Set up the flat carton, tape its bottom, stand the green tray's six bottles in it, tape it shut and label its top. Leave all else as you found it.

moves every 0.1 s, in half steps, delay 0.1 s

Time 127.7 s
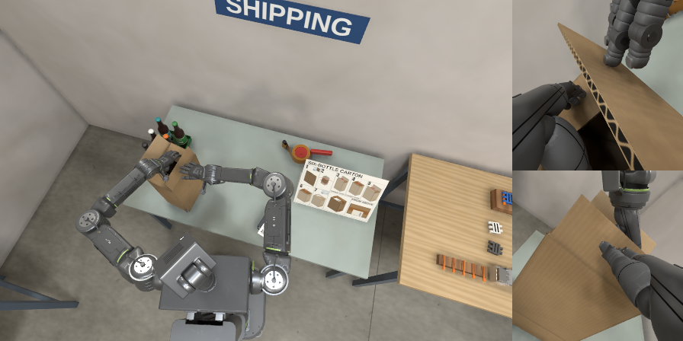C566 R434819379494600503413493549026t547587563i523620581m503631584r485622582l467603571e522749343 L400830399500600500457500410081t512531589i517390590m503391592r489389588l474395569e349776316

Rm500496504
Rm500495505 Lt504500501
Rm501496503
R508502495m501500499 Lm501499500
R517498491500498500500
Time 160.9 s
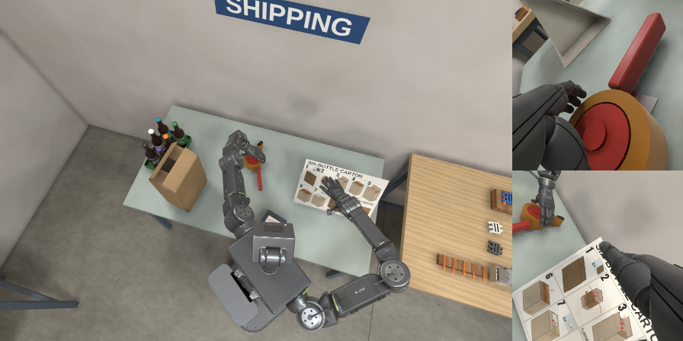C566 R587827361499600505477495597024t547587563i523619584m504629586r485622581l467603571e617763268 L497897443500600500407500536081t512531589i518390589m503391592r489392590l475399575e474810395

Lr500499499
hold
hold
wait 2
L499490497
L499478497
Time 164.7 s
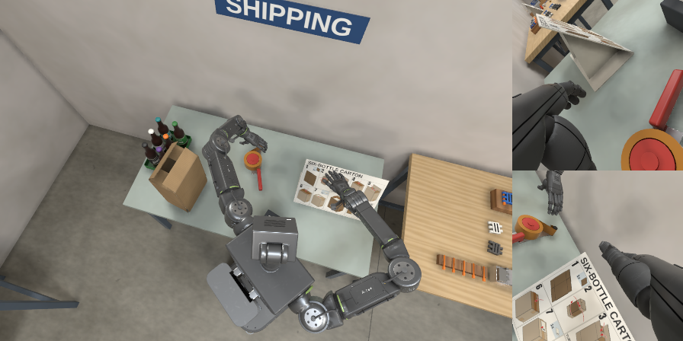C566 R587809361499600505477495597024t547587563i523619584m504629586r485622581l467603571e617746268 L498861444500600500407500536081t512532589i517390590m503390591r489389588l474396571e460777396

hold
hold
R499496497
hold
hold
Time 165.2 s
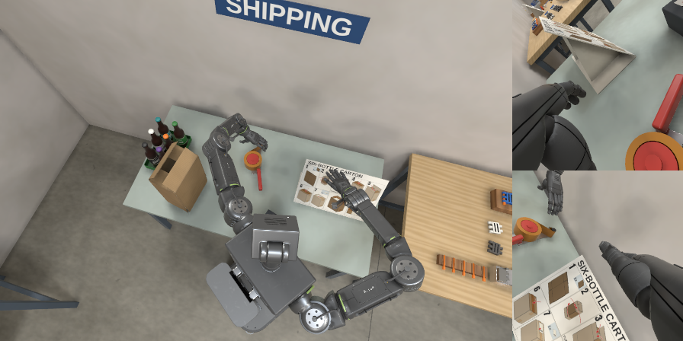C566 R587806361499600505477495597024t547587563i523619584m504629586r485622581l467603571e617741269 L498858443500600500407500536081t512532589i517390590m503390591r489389588l474396571e461772396

hold
L519484507503494495500
L543470519504488489500
L577448535505480480500
L605430547508476472500
L624414554511472467500
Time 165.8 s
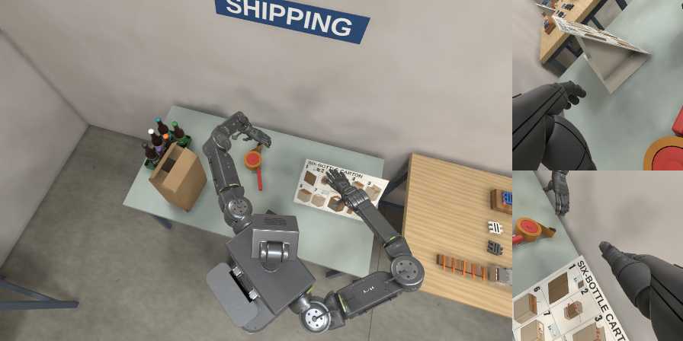C566 R587805361499600505477495597024t547587563i523619584m504629586r485622581l467603571e617741268 L505853447506600502405505530081t512532589i517390590m503390591r489389588l474396571e461771396

L631404553512470465500
L631398551511468462500
L628390547512468461500
L627384541513470459500
L623378537516470458500
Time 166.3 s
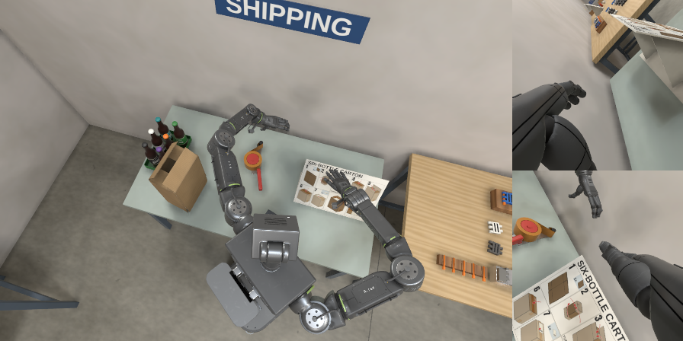C566 R587805361499600505477495597024t547587563i523619584m504629586r485622581l467603571e617741268 L527838457525596511404523514081t512532589i517390590m503390591r489389588l474396571e465769398

L620374530516470458500
L616368525516468458500e513478506
L609362517516468458500
L604356509518468459500
L597350498518468459500
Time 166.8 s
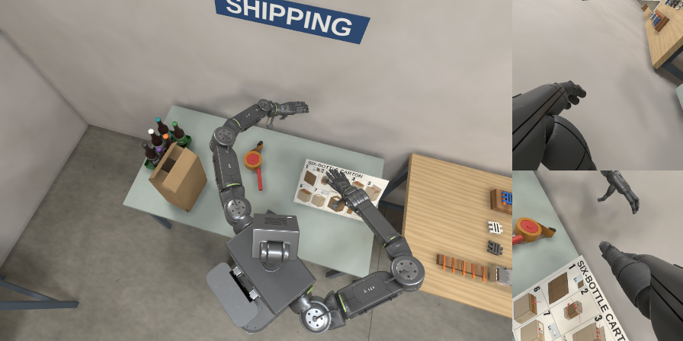C566 R587805361499600505477495597024t547587563i523619584m504629586r485622581l467603571e617741269 L553812465547584528413550497081t512532589i517390590m503390591r489389588l474396571e467765398

L588346490519468460500
L579342477517468464500
L569338467516466465500
L560334454512468468500
L549334441510468471500
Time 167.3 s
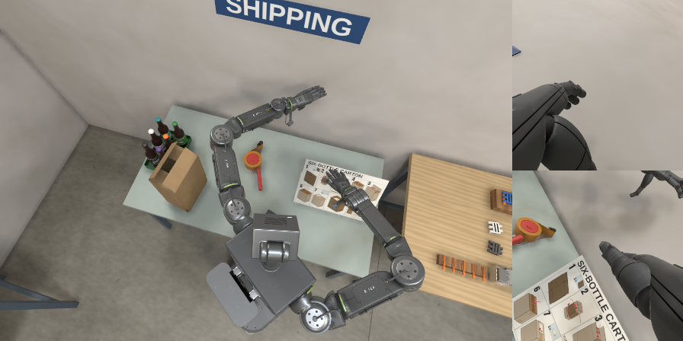C566 R587805361499600505477495597024t547587563i523619584m504629586r485622581l467603571e617741269 L568786464556568546428568488081t512532589i517390590m503390591r489389588l474396571e467761398

L537334427507470476500
L525338415502472480500
L512346402498478487500
L502352392493482491500
L492362381489488498500
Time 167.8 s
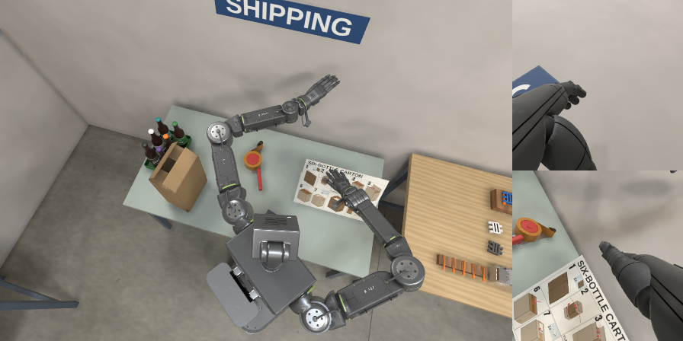C566 R587805361499600505477495597024t547587563i523619584m504629586r485622581l467603571e617741269 L576754452556557560443579478081t512532589i517390590m503390591r489389588l474396571e466753398

L483370373485494502500
L474380365482502506500
L466390358479510511500
L458400353476518513500
L451408352474526517500
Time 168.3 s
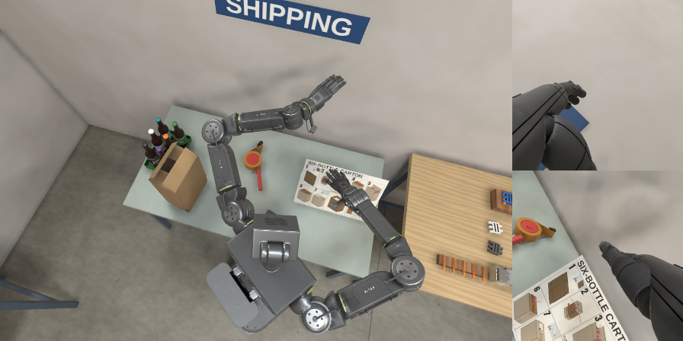C566 R587805361499600505477495597024t547587563i523619584m504629586r485622581l467603571e617741269 L572728426553564555443575467081t512532589i517390590m503390591r489389588l474396571e464745396

L443416351471532517500e479456480
L437424352470538519500
L438438370470536519500
L447454394474532517500
L465470430481522512500
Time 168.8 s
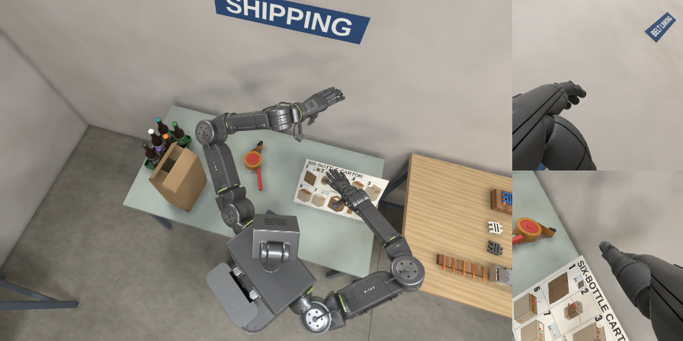C566 R587805361499600505477495597024t547587563i523619584m504629586r485622581l467603571e617741269 L562714399554578531429562467081t512532589i517390590m503390591r489389588l474396571e461737392

hold
L493492484
hold
hold
hold
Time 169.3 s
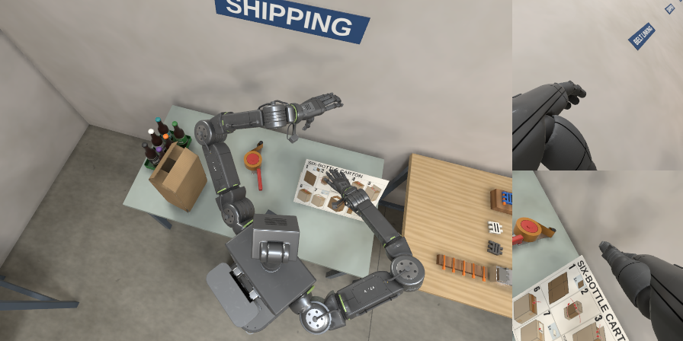C566 R587805361499600505477495597024t547587563i523619584m504629586r485622581l467603571e617741269 L558712393552582522424557469081t512532589i517390590m503390591r489389588l474396571e460735391

R499498495
hold
L500500496
hold
hold
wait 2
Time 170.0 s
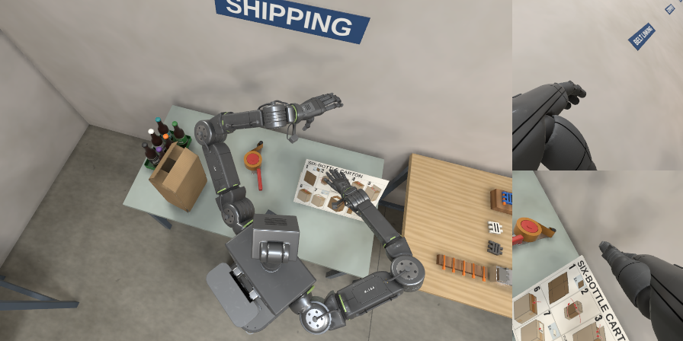C566 R587805361499600505477495597024t547587563i523619584m504629586r485622581l467603571e617741269 L558712393553582521424557469081t512532589i517390590m503390591r489389588l474396571e460735391

B499500502
B498501509
B495502520
B492503532
B489504543
B487505552
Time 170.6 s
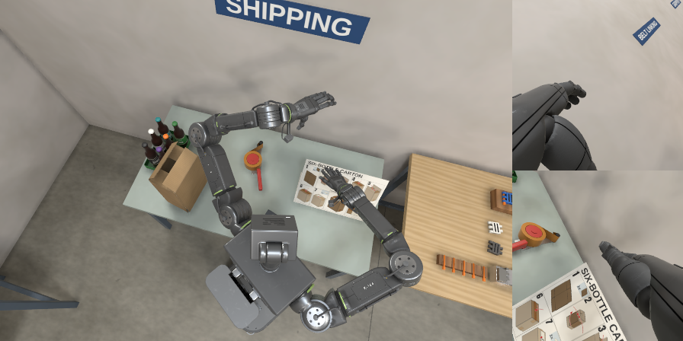C566 R581806365498600505472495596024t547587563i523619584m504629586r485622581l467603571e615741274 L551712395551582524425557465081t512532589i517390590m503390591r489389588l474396571e452735388

B485506560
B484506568
B482507574
B480507579
B479507582
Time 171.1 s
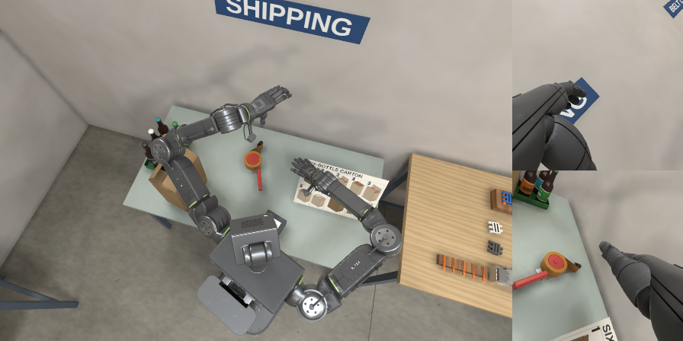C566 R550805377497600505452495588024t547587563i523619584m504629586r485622581l467603571e604741296 L514712399545582535435557449081t512532589i517390590m503390591r489389588l474396571e419735372

B479507584
B479507585
B479507584
B480507581
B481507576
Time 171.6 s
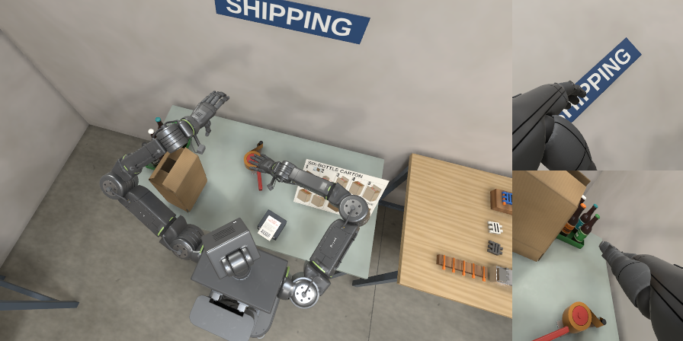C566 R506805381496600504428495569024t547587563i523619584m504629586r485622581l467603571e582741320 L465712392533582547453557433081t512532589i517390590m503390591r489389588l474396571e383735338

B483507570
B484506563
B486505555
B489504546
B492503536
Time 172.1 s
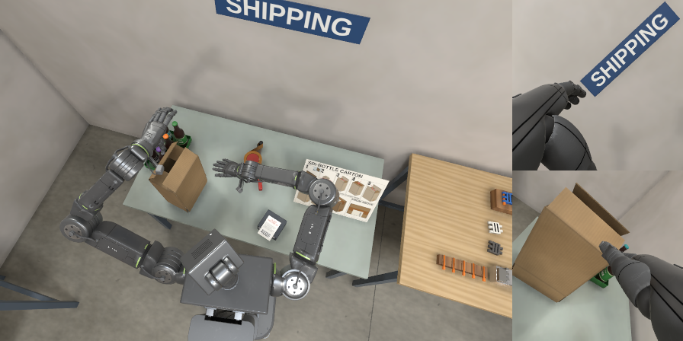C566 R471805376496600503414495550024t547587563i523619584m504629586r485622581l467603571e559741334 L428712377521582553470557423081t512532589i517390590m503390591r489389588l474396571e362735304

B494503525
B496502513
B500501507
B506502512
B512504525
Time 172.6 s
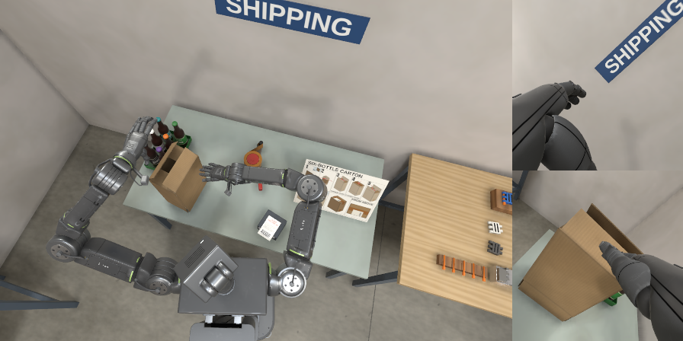C566 R460805372495600502410495543024t547587563i523619584m504629586r485622581l467603571e551741338 L417712369516582554477557421081t512532589i517390590m503390591r489389588l474396571e357735292

B518507539
B523509551
B528512561
B531513569
B533515576
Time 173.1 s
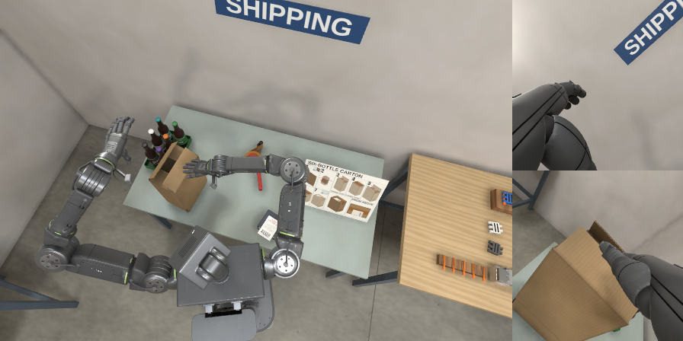C566 R438805378495600501405495529024t547587563i523619584m504629586r485622581l467603571e533741357 L397712369508582556488557418081t512532589i517390590m503390591r489389588l474396571e348735283

B535515579
B535516580
B534515578
B532514574
B530512567
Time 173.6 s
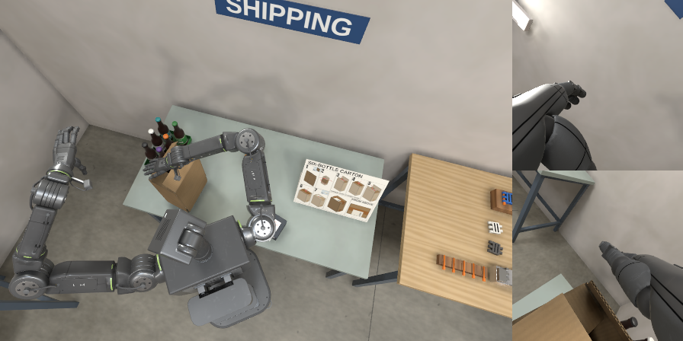C566 R396806379495600500400495502024t547587563i523619584m504629586r485622581l467603571e493741385 L359712360492582556511557418081t512532589i517390590m503390591r489389588l474396571e335735263

B526511557
B521509546
B515506534
B509503520
hold
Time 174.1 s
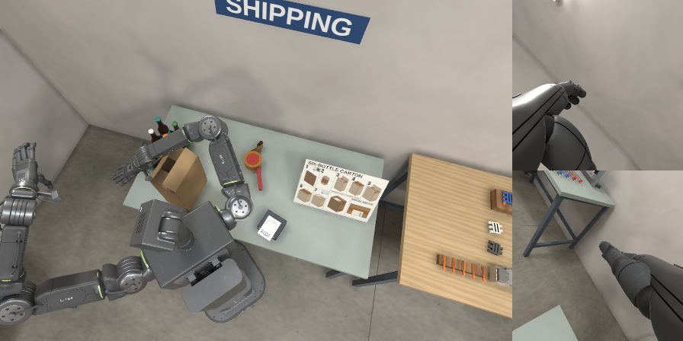C566 R367806373495600499402495483024t547587563i523619584m504629586r485622581l467603571e462740398 L334712347482582554527557422081t512532589i517390590m503390591r489389588l474396571e330735248

hold
hold
hold
hold
Ri500500499
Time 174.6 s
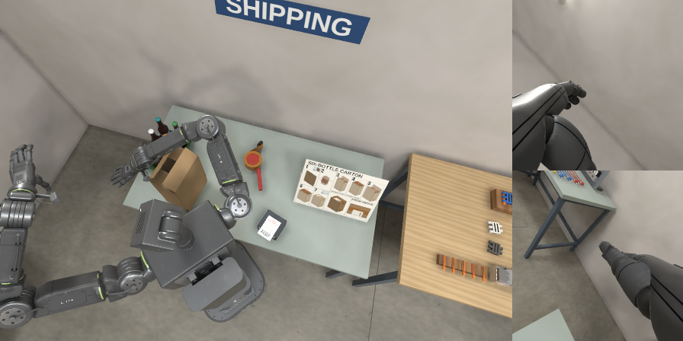C566 R367805373495600499402494482024t547587563i523619584m504629586r485622581l467603571e460741399 L334712346481582553527557422081t512532589i517390590m503390591r489389588l474396571e330735247

Rt506496502i499497503m500499501
Rt518477514i498490510m500492508r500496504l500499501
Rt515452529i497481514m500480514r502488511l502498503
Rt490431538i497480513m500468517r503477516l505493509
Rt452424528i497483509m500470511r503478513l508486513
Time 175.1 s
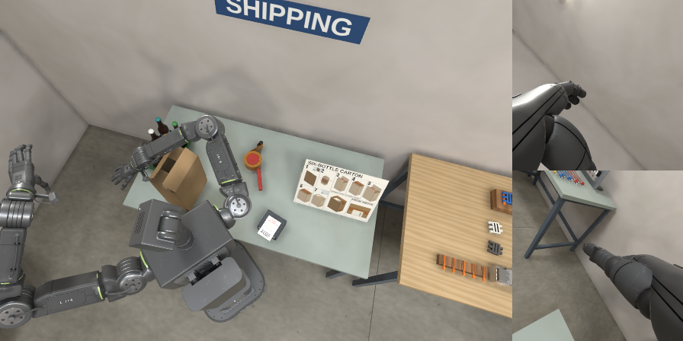C566 R366805373495600499402495482029t559576570i521610592m504624591r486619585l467603572e460741399 L333712346481582553528557422081t512532589i517390590m503390591r489389588l474396571e330735247

Rr502481508l507487511
Rt468470500
Rt488489497
Rt495501500i500499501m500498501r500497500l501498501
R507486488492502505500t497509501i500493501m500492500r500492500l501495503
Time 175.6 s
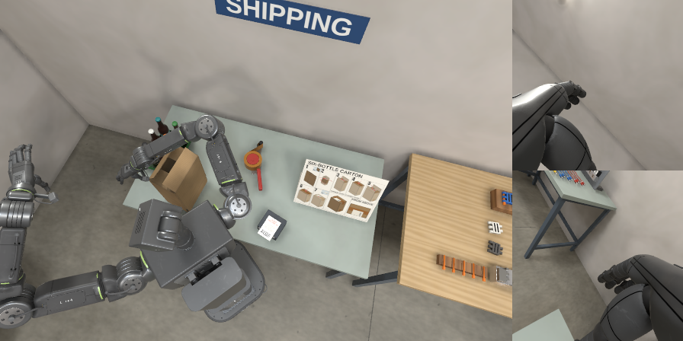C566 R366805373495600499402495482081t515491604i517589604m504590605r489591602l475588586e460741399 L333712346481582553528557422081t512532589i517390590m503390591r489389588l474396571e330735247

R509472473481504508500t499515501i500488501m500488500r500488500l501492504
R512446453467508513500i500487500m500489500r500488500
R515424437454512519500t500504500i500495500m500497500r500494500l501495502
R516408430444516523500t500512500i500493501m500495500r500494500l500494502 L505498499
R518398431438518526500t500501500i500497500r500497500e548502513
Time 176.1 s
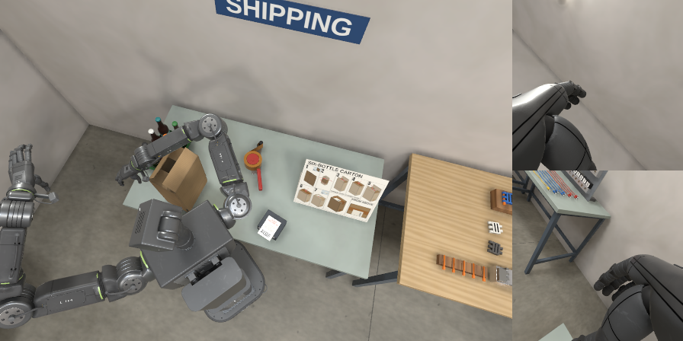C566 R367799367489598486402487486059t513505605i517575605m504578605r489577602l477579590e463741400 L333712346481582553528557422081t512532589i517390590m503390591r489389588l474396571e330735247

R518394443436522525500m500495500r500496500e549498511
R516392454434522524500t500507499i500497500r500498500e547494507
R515396467435524522500t500498499i500501500r500499500
R513400478438524521500i500501500
R513406489439526519500
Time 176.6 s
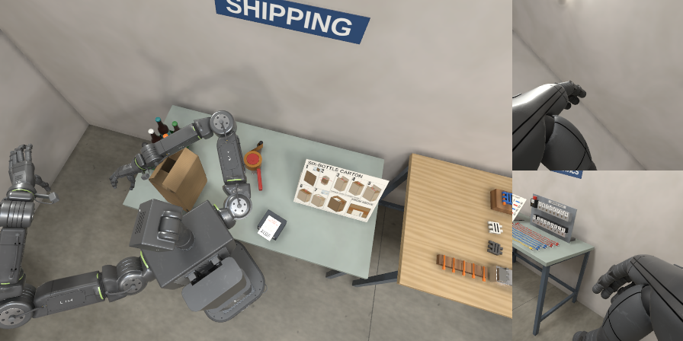C566 R369781356472585455404472506048t513512605i517571606m504573605r489573602l477575591e473739402 L333712346481582553528557422081t512532589i517390590m503390591r489389588l474396571e330735247

R512410500442526519500
R512414512441528516500
R513416524440530515500
R514422539438532514500
R516428551438536514500
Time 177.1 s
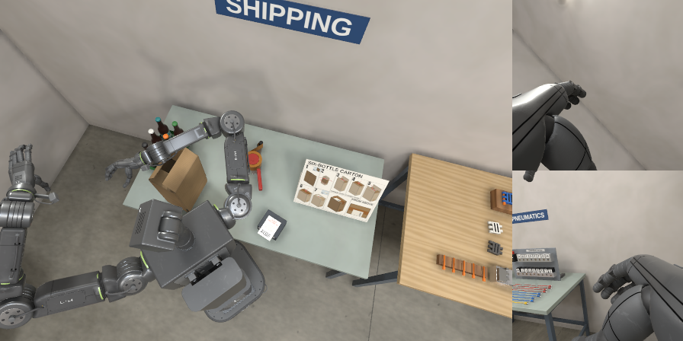C566 R370761355452555432412470537053t513507604i517572605m504573605r489573602l477574591e481745404 L333712346481582553528557422081t512532589i517390590m503390591r489389588l474396571e330735247

R516436563438536514500
R517444573439538512500
R519456581437538511500
R520466587438540510500
R523478593438540507500
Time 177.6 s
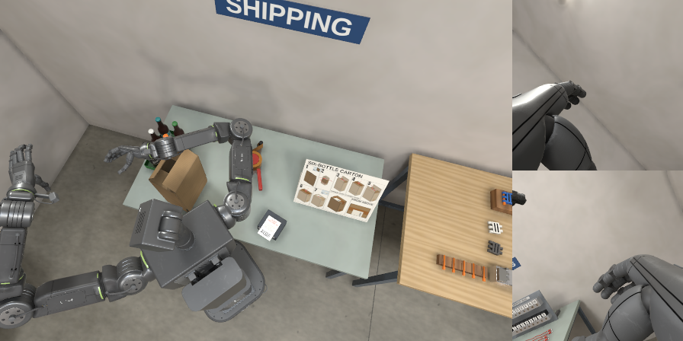C566 R371748366433523430426484566054t513507604i517572605m504573605r489573602l477574591e486762406 L333712346481582553528557422081t512532589i517390590m503390591r489389588l474396571e330735247

R526488597439540505500
R530500602439540505500
R533510604440540503500e532554489
R537522606438540502500
R538530607439540501500
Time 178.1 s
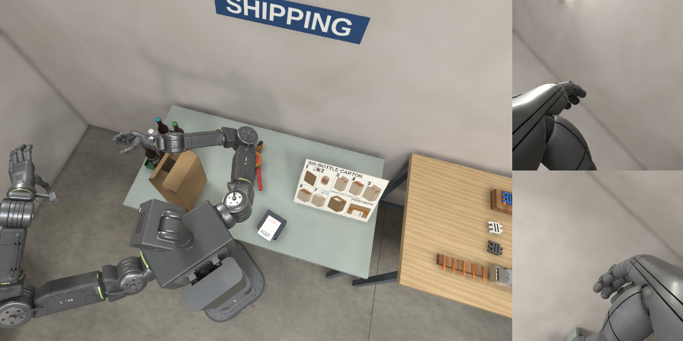C566 R375745385416495446446513583054t513507604i517572605m504573605r489573602l477574591e491775405 L333712346481582553528557422081t512532589i517390590m503390591r489389588l474396571e330735247

R541542606439540501500
R544550606439540501500
R548560603439538501500
R551568601437538500500
R555578599438538498500e539530482
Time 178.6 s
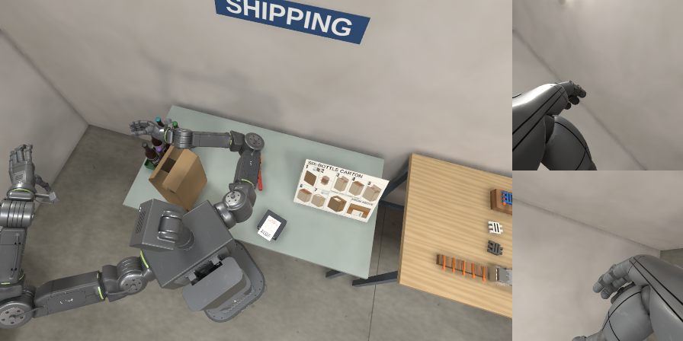C566 R382751407406478474467546582054t513507604i517572605m504573605r489573602l477574591e498784402 L333712346481582553528557422081t512532589i517390590m503390591r489389588l474396571e330735247

R558584593438538498500e539526482
R563590589438538498500e542524481
R566594584439538501500e540522480
R569600579439540501500
R569600572442538500500
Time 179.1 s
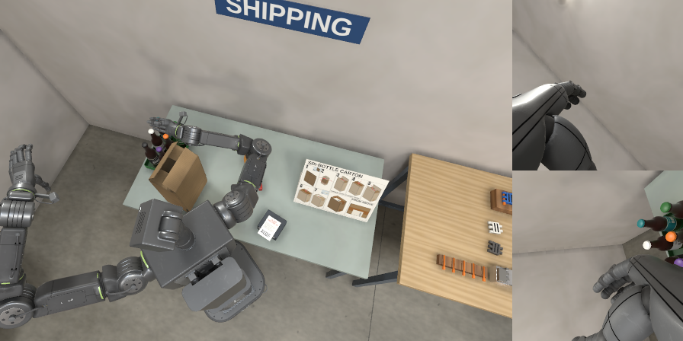C566 R393767426403475508486577562054t513507604i517572605m504573605r489573602l477574591e506789398 L334712346481582553528557422081t512532589i517390590m503390591r489389588l474396571e330735247

R557580553453530500500
R535548531
R518522513
hold
R503502499498502499500
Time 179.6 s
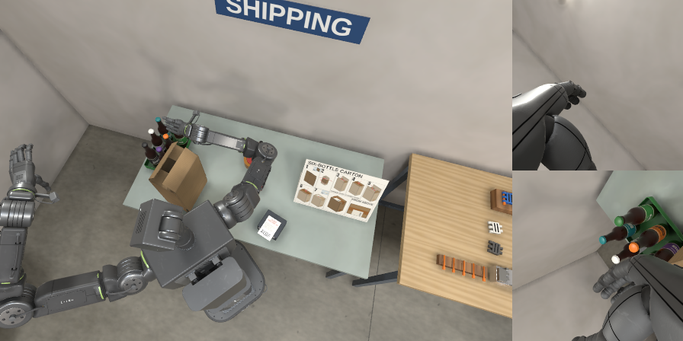C566 R402781437407481531494591540054t513507604i517572605m504573605r489573602l477574591e511792395 L334712346481582553528557422081t512532589i517390590m503390591r489389588l474396571e330735248

hold
hold
R524530514483512501500
R547564531466522503500
R569594541450532502500
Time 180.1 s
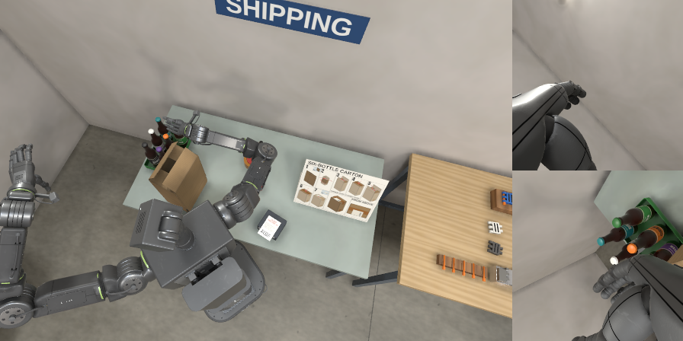C566 R402782437407481532495592540054t513507604i517572605m504573605r489573602l477574591e512792395 L334712346481582553528557422081t512532589i517390590m503390591r489389588l474396571e330735248

R579608543444536504500
R584612539441540504500
R586614535441542504500
R587614529441542504500
R589614523441542504500
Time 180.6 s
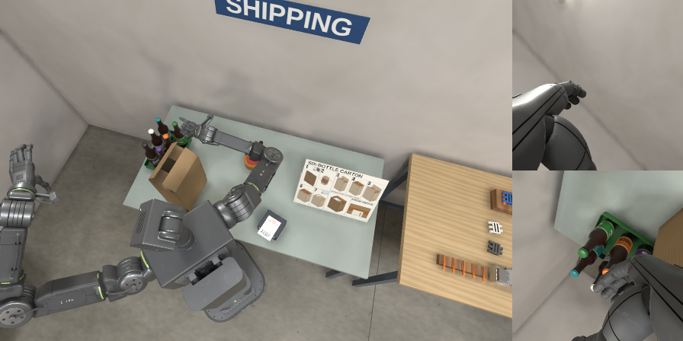C566 R417802446418495557498600505054t513507604i517572605m504573605r489573602l477574591e519794391 L334712346481582553528557422081t512532589i517390590m503390591r489389588l474396571e330735248

R588612516443544505500e534500478
R590610510443544505500
R590608503445546506500
R590604498445546509500
R591602492445546509500
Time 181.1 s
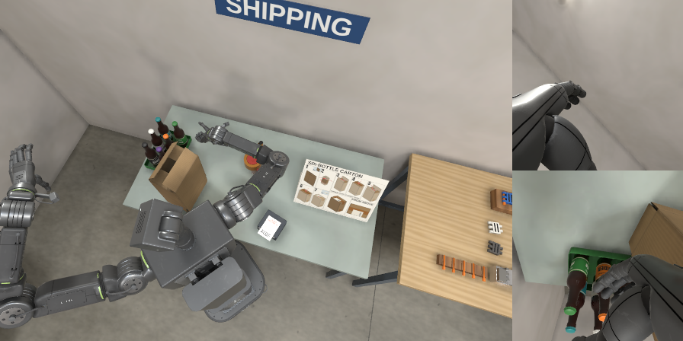C566 R434825450437518575491595469054t513507604i517572605m504573605r489573602l477574591e525795386 L334712346481582553528557422081t512532589i517390590m503390591r489389588l474396571e330735248

R591598489445548509500
R591596485448548509500
R590592479448548509500
R590588475450550510500
R588584471450550510500
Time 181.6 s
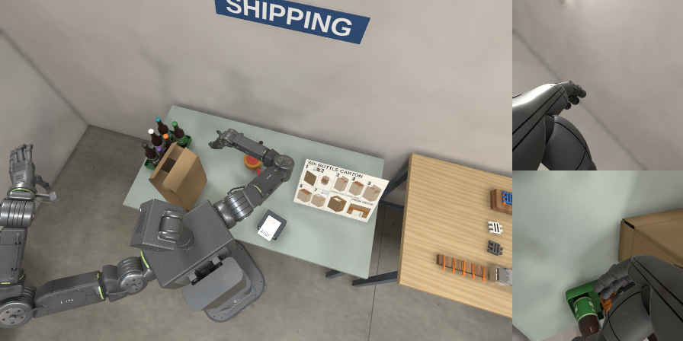C566 R452845449460543581471578444054t513507604i517572605m504573605r489573602l477574591e531795382 L334712346481582553528557422081t512532589i517390590m503390591r489389588l474396571e330735248

R587580468450550510500
R584578464450552510500
R585574460450552510500
R581570458452552511500
R581566455452552511500
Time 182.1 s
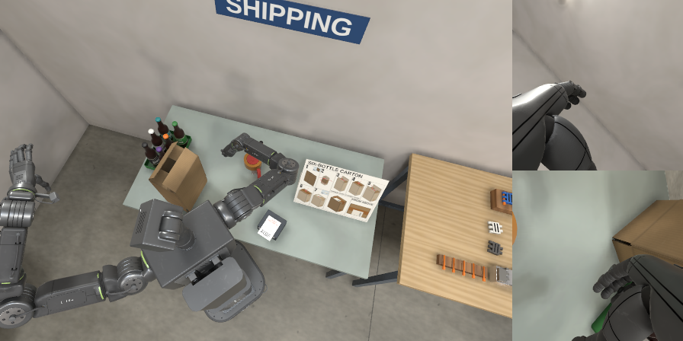C566 R467860444480564574449557436054t513507604i517572605m504573605r489573602l477574591e536794378 L334712346481582553528557422081t512532589i517390590m503390591r489389588l474396571e330735248

R580560452453552512500
R578556451453552512500
R578554449453552512500
R576550448452552511500
R572546446452554511500
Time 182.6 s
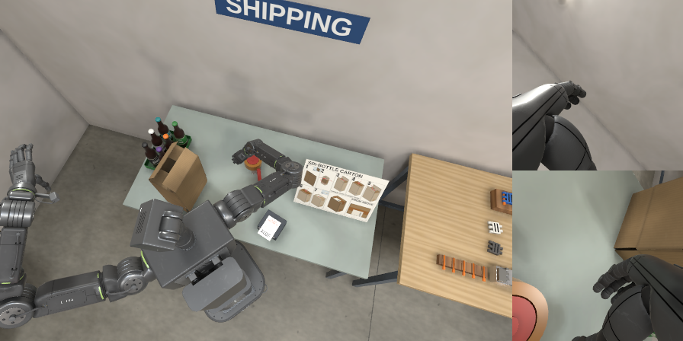C566 R484874434497586552422531445054t513507604i517572605m504573605r489573602l477574591e540793374 L334712346481582553528557422081t512532589i517390590m503390591r489389588l474396571e330735248

R571542445452552511500
R569538443453552512500
R567534442453552512500
R566530441453550512500
R556524450459544510500
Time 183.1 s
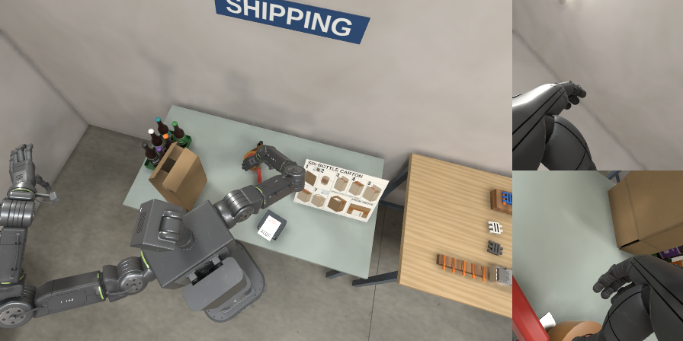C566 R497882424503597525407512466054t513507604i517572605m504573605r489573602l477574591e543793369 L334712346481582553528557422081t512532589i517390590m503390591r489389588l474396571e330735248

R546518458466534510500
R528510473480522506500
hold
hold
R502500497498502499500
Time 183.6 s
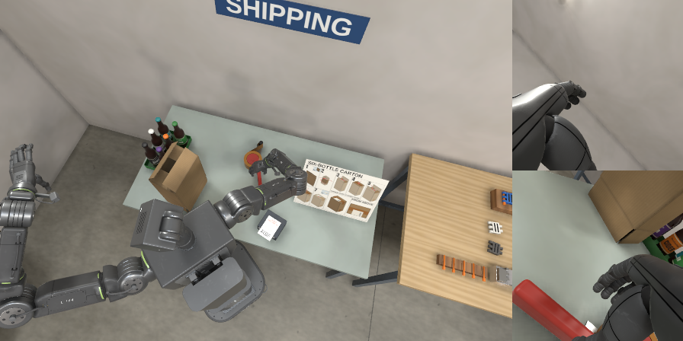C566 R506886415500600501401500489054t513507604i517572605m504573605r489573602l477574591e544794366 L334712346481582553528557422081t512532589i517390590m503390591r489389588l474396571e330735248

hold
hold
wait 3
R499498497
R499498495
hold
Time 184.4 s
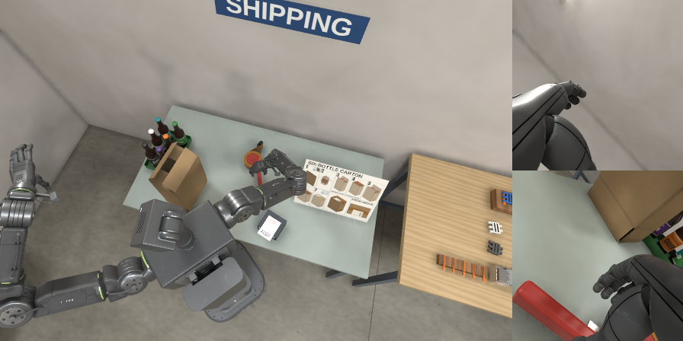C566 R506886415500600500400500490054t513507604i517572605m504573605r489573602l477574591e545794366 L334712346481582553528557422081t512532589i517390590m503390591r489389588l474396571e330735248

hold
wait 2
R501510498
R501522498
R502542497
R502556497
